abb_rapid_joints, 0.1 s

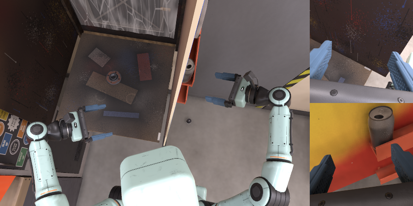R joints 1 11 2 76 43 77 98, 442 -99 402, 21 87 -45, 97 -25 -4, 94. L joints 5 -22 -26 104 42 90 75, 250 273 395, 43 -81 -39, -90 -42 -12, 94. Torso joints 339. Camera 83 60 1260, 29 5 -96, 17 -99 0
T_ROB_R: MoveAbsJ [1.2,11.3,2.1,76.2,42.6,77.4,97.7], vmax, fine, tool0;
T_ROB_R: g_MoveTo 94.0;
T_ROB_L: MoveAbsJ [4.6,-22.4,-26.3,103.6,41.8,90.0,75.1], vmax, fine, tool0;
T_ROB_L: g_MoveTo 94.0;
Set_torso [339.2];

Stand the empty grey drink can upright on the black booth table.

T_ROB_R: MoveAbsJ [-1.9,24.4,3.4,58.0,40.5,80.2,100.9], vmax, fine, tool0;
T_ROB_L: MoveAbsJ [4.6,-22.4,-26.3,103.6,41.8,90.1,75.1], vmax, fine, tool0;
